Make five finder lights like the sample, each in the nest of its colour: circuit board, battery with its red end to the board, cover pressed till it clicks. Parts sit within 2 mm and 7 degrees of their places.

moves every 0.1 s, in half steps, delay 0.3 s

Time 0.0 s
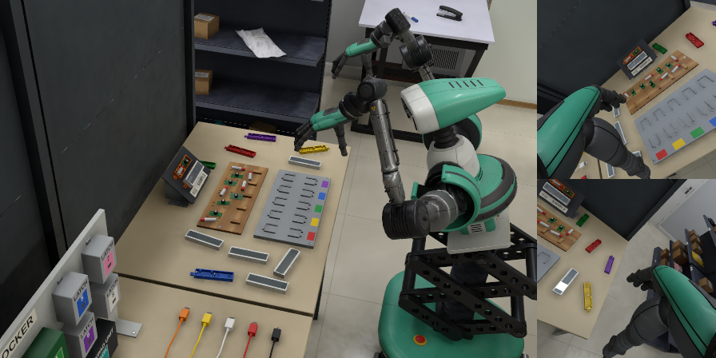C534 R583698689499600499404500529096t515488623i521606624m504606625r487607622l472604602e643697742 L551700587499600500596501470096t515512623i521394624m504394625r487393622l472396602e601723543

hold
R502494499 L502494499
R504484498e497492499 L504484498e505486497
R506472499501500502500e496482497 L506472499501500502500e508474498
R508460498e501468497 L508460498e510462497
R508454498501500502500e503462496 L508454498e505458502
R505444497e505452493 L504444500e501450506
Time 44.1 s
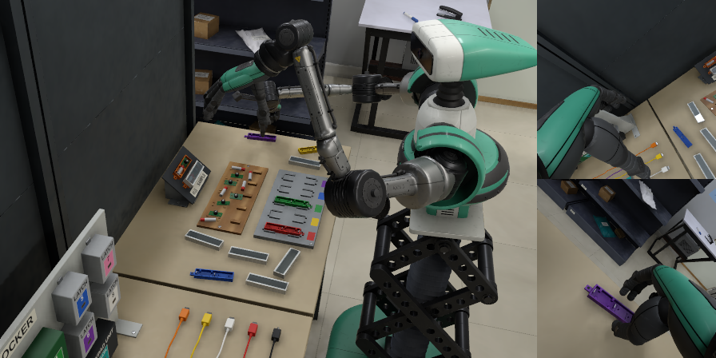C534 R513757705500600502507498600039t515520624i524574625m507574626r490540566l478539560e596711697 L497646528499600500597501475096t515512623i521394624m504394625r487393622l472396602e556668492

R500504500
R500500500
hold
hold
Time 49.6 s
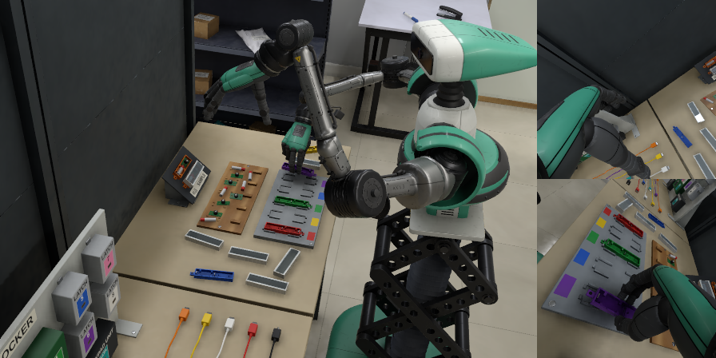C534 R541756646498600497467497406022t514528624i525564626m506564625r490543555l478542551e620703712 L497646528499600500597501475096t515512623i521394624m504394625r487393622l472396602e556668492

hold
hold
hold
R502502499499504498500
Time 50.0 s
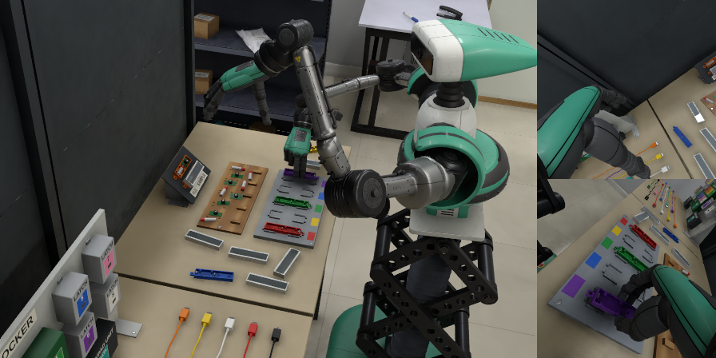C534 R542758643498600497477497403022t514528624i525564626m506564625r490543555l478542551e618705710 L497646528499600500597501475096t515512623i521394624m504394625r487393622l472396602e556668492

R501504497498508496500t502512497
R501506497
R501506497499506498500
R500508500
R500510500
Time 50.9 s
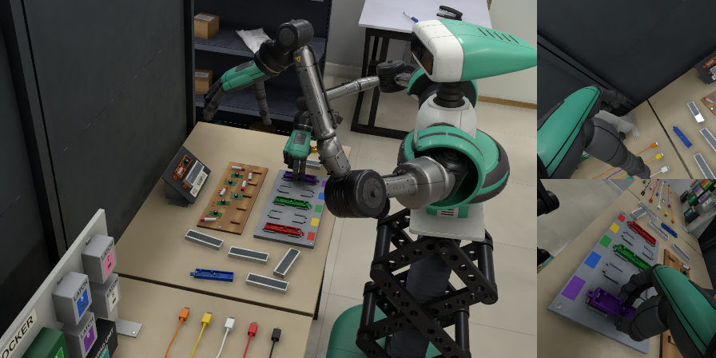C534 R543761643500600496472496404022t514528624i525564626m506564625r490543555l478542551e618706710 L497646528499600500597501475096t515512623i521394624m504394625r487393622l472396602e556668492

Rt500499500i500501500m500501500
Rt500498500i500502500m500502500
Rt500498500i500503500m500503500
Rt500494500i500507500m500505500r500499501l500499501
Rt501494500r500499502
Rt501494500i499503500r500499505l501498505
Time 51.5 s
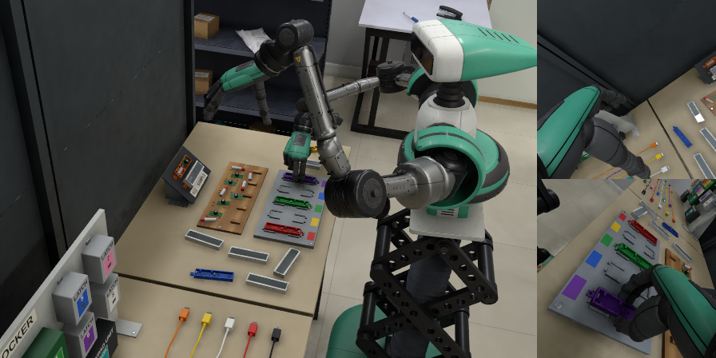C534 R543762643500600496472496404025t514526624i525565626m507566626r490543555l478542551e618706710 L497646527499600500597501475096t515512623i521394624m504394625r487393622l472396602e556668492

Rt501495500r500499504l501499504
Ri499500499r500499506l501499506
Rt501498500i500500499r500499505
Rr500499505l501499504
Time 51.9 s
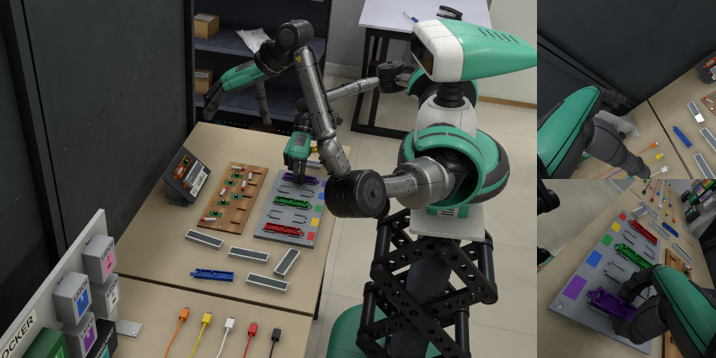C534 R543762643500600496472496404036t515521624i524572626m507571626r490542559l478540554e618706710 L498646527499600500597501475096t515512623i521394624m504394625r487393622l472396602e556668492

Rr500500502l500500502
Rt501500500r500500501l500500501
hold
R501490502
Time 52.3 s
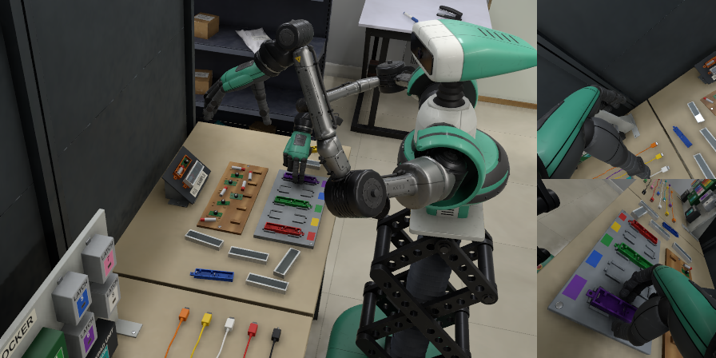C534 R543762643500600496472496404037t515519624i524571625m507571626r490540565l479539559e618706710 L497646527499600500597501475096t515512623i521394624m504394625r487393622l472396602e556668492

R500480504500498500500t500501500
R504470518501494502500t499502500
R509466536501488502500t499500500i500502500m500503499
R516470559500480500500e521474514
R521480579500472500500m500502500
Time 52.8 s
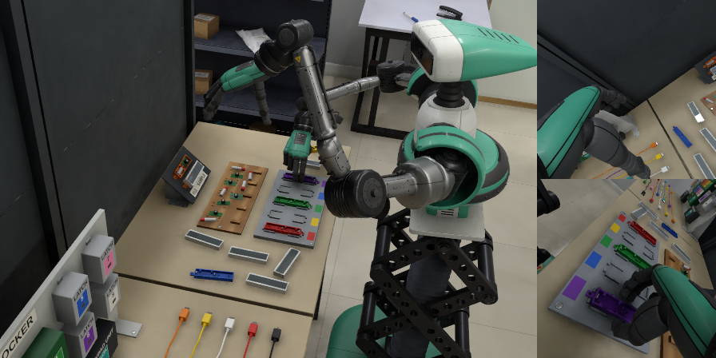C534 R543760643500600496473496404037t516520624i524571625m507571626r490540566l478539560e618706710 L497646528499600500597501475096t515512623i521394624m504394625r487393622l472396602e556668492

R525490595500468500500
R526496603500464500500
R529500608500462500500
R530502606500462500500
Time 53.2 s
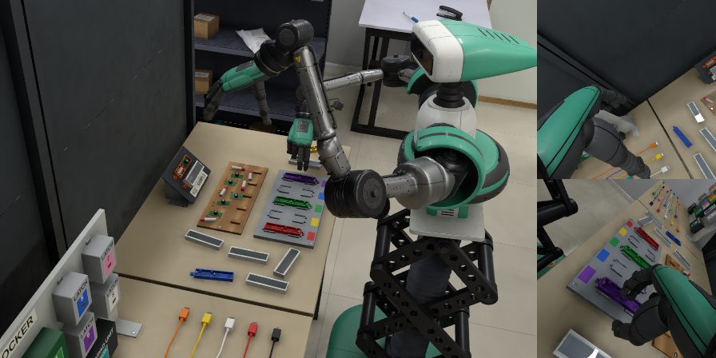C534 R546754654500600497485497401039t515520624i524573625m507574625r490540566l478539560e622701713 L498646527499600500597501475096t515512623i521394624m504394625r487393622l472396602e556668492

R528504598500466500500
R524510584500470500500
R518516567500476500500
R513524549502482499500
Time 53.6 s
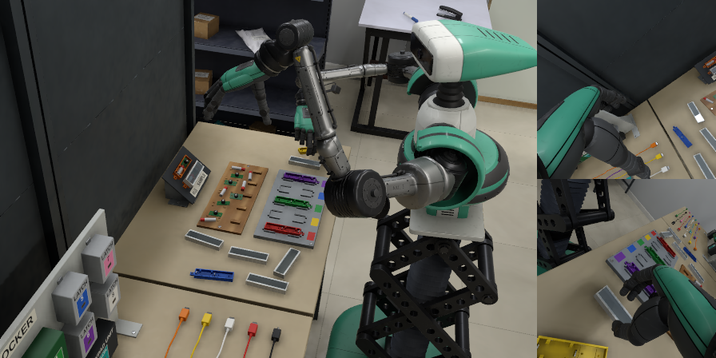C534 R552754675500600496511496401039t515520624i524573625m507574625r490540566l478539560e627699714 L498646528499600500597501475096t515512623i521394624m504394625r487393622l472396602e556668492

R509524527502490499500
R504522512
R501512502
hold
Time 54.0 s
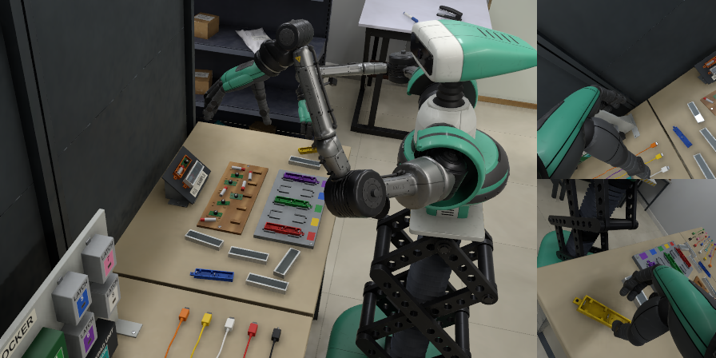C534 R556757690500600496528496404039t515520624i524573625m507574625r490540566l478539560e627699714 L498646528499600500597501475096t515512623i521394624m504394625r487393622l472396602e556668492

hold
hold
R502506499e498494501
R502512499500498500500
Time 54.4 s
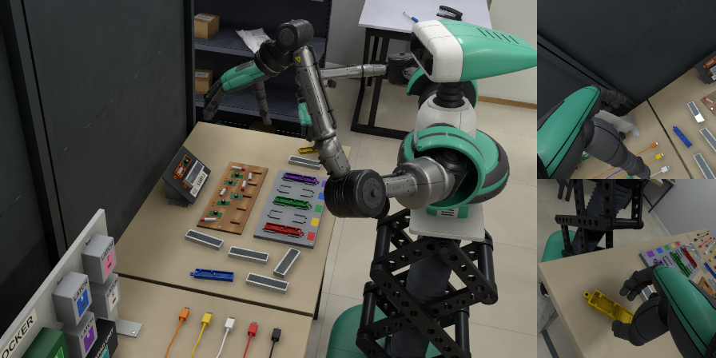C534 R556760691500600496530496405039t515520624i524573625m507574625r490540566l478539560e627700714 L497646528499600500597501475096t515512623i521394624m504394625r487393622l472396602e556668492

R502516499
R502520499t500502500i500498500m500497500
R502518499t500508500i500492500m500491500
R500514500t500511500i500489500m500488500
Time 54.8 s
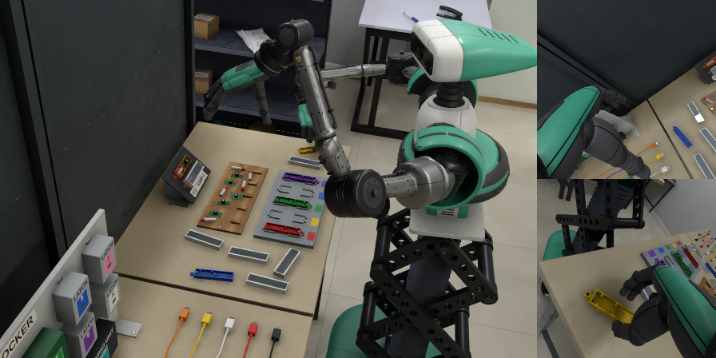C534 R556761691500600496530497405039t515520624i524573625m507574625r490540566l478539560e626700714 L498645528499600500597501475096t515512623i521394624m504394625r487393622l472396602e556668492

R500508500t500511500i500488500m500487500
Ri500495500m500497499
Rt500502499i499500499
Rt500507498i499499499m499497498r500500498l501500498
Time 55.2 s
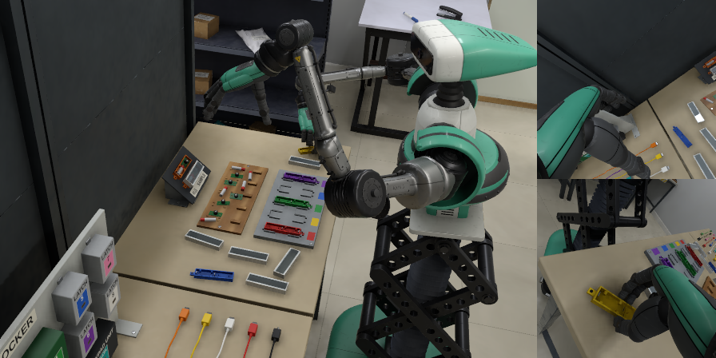C534 R556765691500600496530497405023t515527624i524565625m507565626r490540566l478539560e626701714 L497646528499600500597501475096t515512623i521394624m504394625r487393622l472396602e556668492

Rt501511496i499496498m499494497r500500497
Rt501511497m499494498l501500497
Ri499494499m500493498r500500497
Rt501511498r500500497l501500498
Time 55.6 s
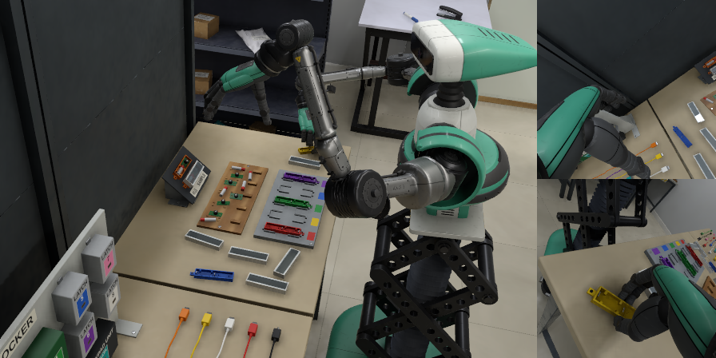C534 R556765691500600497530497405023t515527624i524565625m507564626r490540565l479539559e626701714 L498646527499600500597501475096t515512623i521394624m504394625r487393622l472396602e556668492

Rl500500498
Rr500500497l500500498
hold
Rr500501497l500501498
R501494502
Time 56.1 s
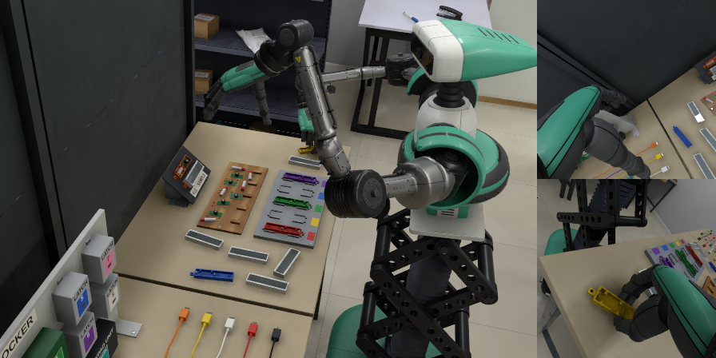C534 R557765691500600497530497405022t515527624i524564626m507564626r490540560l479539554e626701714 L498646527499600500597501475096t515512623i521394624m504394625r487393622l472396602e556668492

R498484501
R495472489498504501500t500512497r500501499l500501498
R490466471500506500500
R487470446500508500500
R480478423500512500500r499501499l500501499
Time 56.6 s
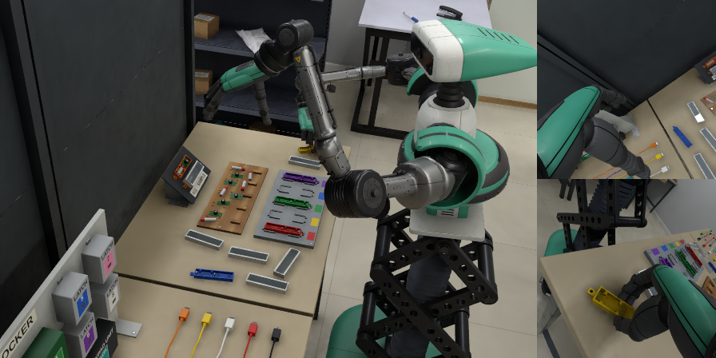C534 R556763691500600497530497405022t515527624i524564626m507564626r490541558l478540553e626701714 L497646528499600500597501475096t515512623i521394624m504394625r487393622l472396602e556668492

R475488405500516500500
R473492395500516500500
R472496389500516500500e468512489
R472496389500518500500e464512486
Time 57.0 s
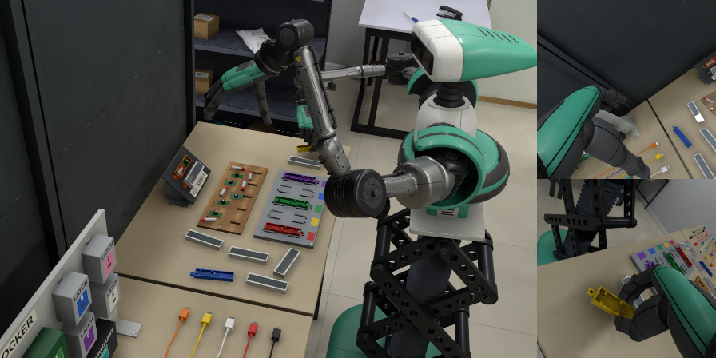C534 R553757679500600496523497403022t515527624i524564626m507564626r490542556l478542551e624701713 L498645528499600500597501475096t515512623i521394624m504394625r487393622l472396602e556668492

R471496387498518501500e461514484
R474496388498518501500
R472498389500518500500
R472498389501518502500
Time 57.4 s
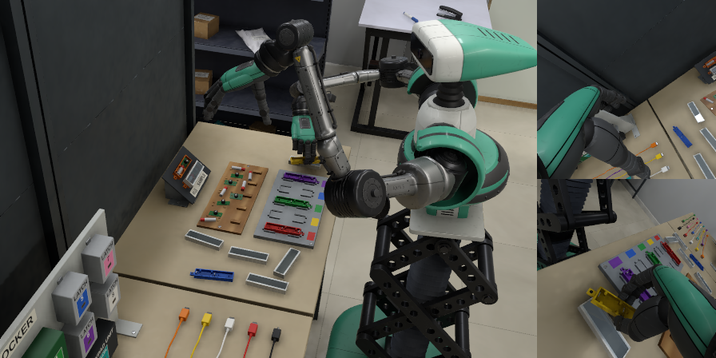C534 R547757656500600497511497401022t515527624i524564626m507564626r490542556l478542551e617704710 L497646528499600500597501475096t515512623i521394624m504394625r487393622l472396602e556668492

R472496389499518503500
R472496389498518501500e443514461
R472496389500518500500
R471498392500518500500
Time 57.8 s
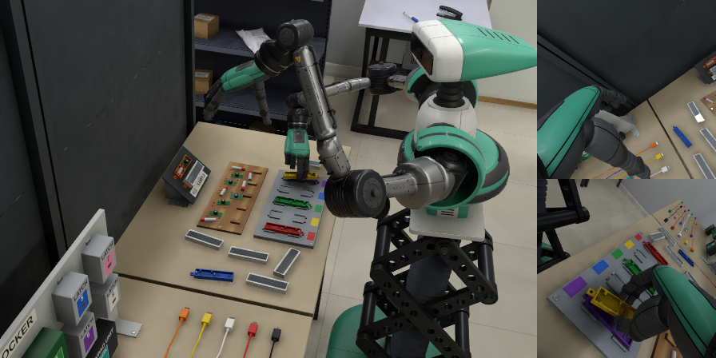C534 R542756636500600497501497400022t515527624i524564626m507564626r490542556l478542551e609707706 L497646528499600500597501475096t515512623i521394624m504394625r487393622l472396602e556668492

R473500400501516502500
R476500411501514502500
R482502428499512503500
R486506444498510501500e471502468
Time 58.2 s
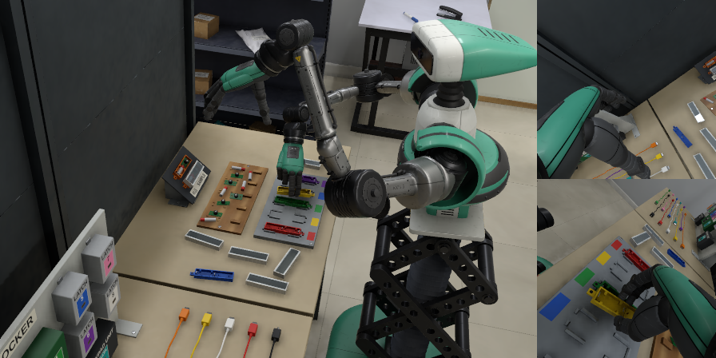C534 R535756611500600497486497401022t515527624i524564626m507564626r490542556l478542551e593711694 L497646528499600500597501475096t515512623i521394624m504394625r487393622l472396602e556668492

R492512466
R494514483
hold
hold
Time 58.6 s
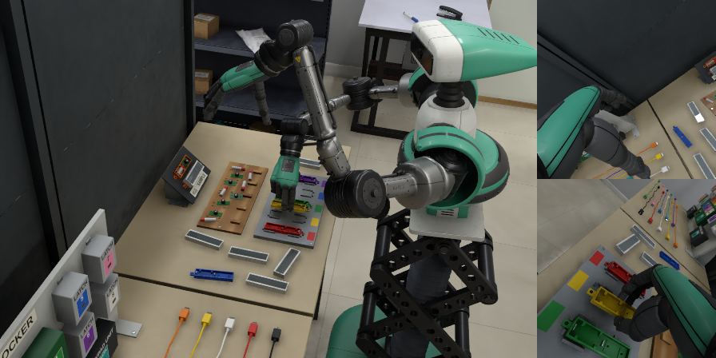C534 R531757597500600497479497402022t515527624i524564626m507564626r490542556l478542551e587712687 L497646527499600500597501475096t515512623i521394624m504394625r487393622l472396602e556668492

R501500502501502502500
hold
R500500500500500500500
hold
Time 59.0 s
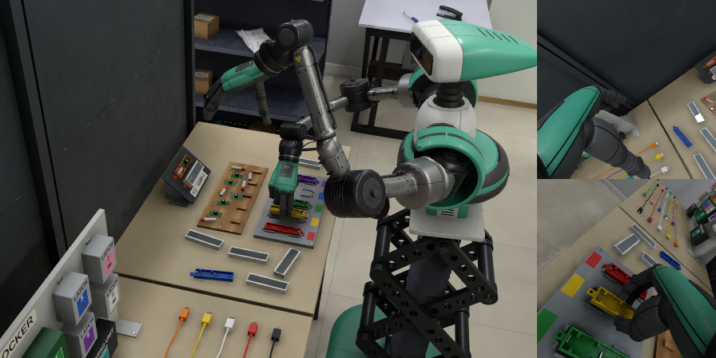C534 R531758596499600497479496402022t515527624i524564626m507564626r490542556l478542551e587712686 L497646528499600500597501475096t515512623i521394624m504394625r487393622l472396602e556668492

hold
R504500498500502500500
R504502496
R504506496502502499500
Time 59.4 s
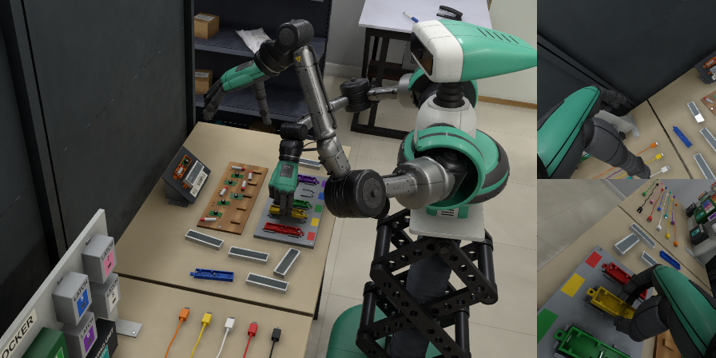C534 R531758596499600497478497402022t515527624i524564626m507564626r490542556l478542551e587712686 L497646528499600500597501475096t515512623i521394624m504394625r487393622l472396602e556668492

R503508496
R502508499
R500508500
R501510502
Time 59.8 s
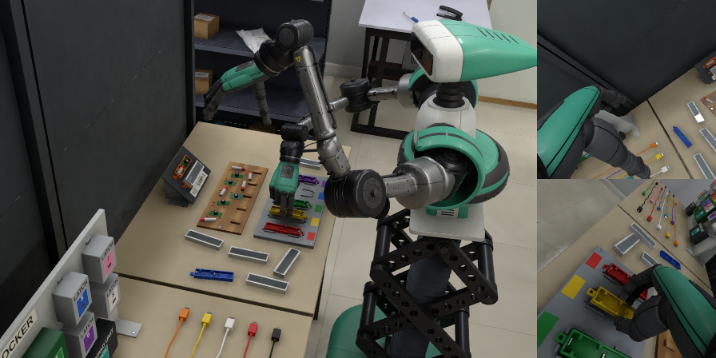C534 R531759595499600497477497403022t515527624i524564626m507564626r490542556l478542551e587713686 L498646528499600500597501475096t515512623i521394624m504394625r487393622l472396602e556668492

R500510500t501509498i500496499m499495498r500501500
Rt500503500i500499500m500498500r500501500
Rt500499500i500501500m500501500r500499500
Rt500499500i500502500m500502500r500499500
